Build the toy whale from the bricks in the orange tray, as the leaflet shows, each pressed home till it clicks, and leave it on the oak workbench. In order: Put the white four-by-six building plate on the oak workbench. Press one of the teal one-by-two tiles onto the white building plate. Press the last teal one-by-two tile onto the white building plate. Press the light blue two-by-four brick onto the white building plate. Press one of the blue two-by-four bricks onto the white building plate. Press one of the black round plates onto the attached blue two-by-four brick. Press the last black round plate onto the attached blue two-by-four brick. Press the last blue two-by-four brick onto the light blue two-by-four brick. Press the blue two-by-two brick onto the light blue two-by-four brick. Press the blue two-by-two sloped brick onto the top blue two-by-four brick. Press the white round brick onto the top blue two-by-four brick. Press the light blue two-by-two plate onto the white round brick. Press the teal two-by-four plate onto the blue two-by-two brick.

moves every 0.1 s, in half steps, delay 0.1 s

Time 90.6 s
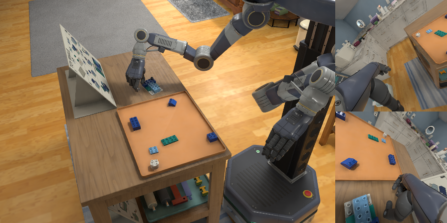C541 R459719540498600504470503405020t517522606i517572607m506544574r490540566l479539559e536693559 L580687414500600500585500552096t515512623i521394624m504394625r487393622l472396602e587688476

R495490404496510501500
R495492404496510501500
R495492404498510498500r500500501
R493490404498510498500
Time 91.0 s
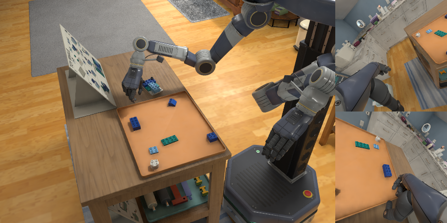C541 R458718521499600503463502407020t517522606i517572607m506544574r490540566l479539559e536694550 L580687414500600500585500552096t515512623i521394624m504394625r487393622l472396602e587688476

R493492404496510501500
R493496406496510501500
R495502414498508500500
R499514439
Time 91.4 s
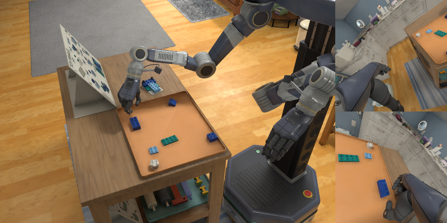C541 R456717498501600500456501410020t517522606i517572607m506544574r490540566l479539559e534692542 L580687414500600500585500552096t515512623i521394624m504394625r487393622l472396602e587688476

R501522467498504502500
R502516488
hold
hold
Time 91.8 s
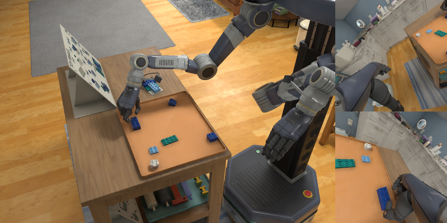C541 R455721491500600500454500411020t517522606i517572607m506544574r490540566l479539559e534692539 L580687414500600500585500552096t515512623i521394624m504394625r487393622l472396602e587688476

hold
hold
R502498502
hold
R500498502
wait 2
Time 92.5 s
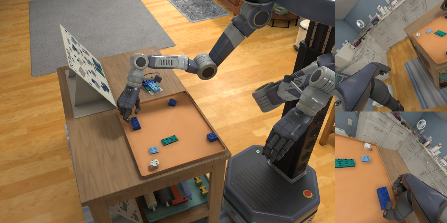C541 R455721491500600500454500411020t517522606i517572607m506544574r490540566l479539559e534692539 L580687414500600500585500552096t515512623i521394624m504394625r487393622l472396602e587688476

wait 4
R506512497500496500500
R508524497
R506526497
R504520499500498500500
